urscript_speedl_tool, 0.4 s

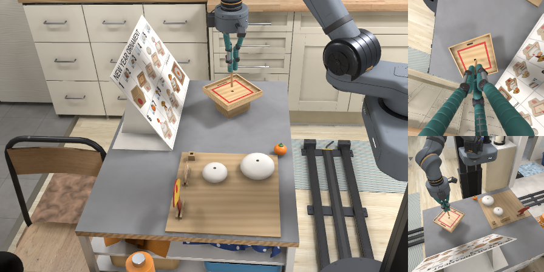R 56 724 1278, 0 100 0, -52 0 -86, 6. Camera 892, -3 62 79, 100 5 0

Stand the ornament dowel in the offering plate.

speedl(in_tool([-0.001, -0.011, 0.025, 0.00, 0.00, 0.00]), a=5)
rq_move(255)
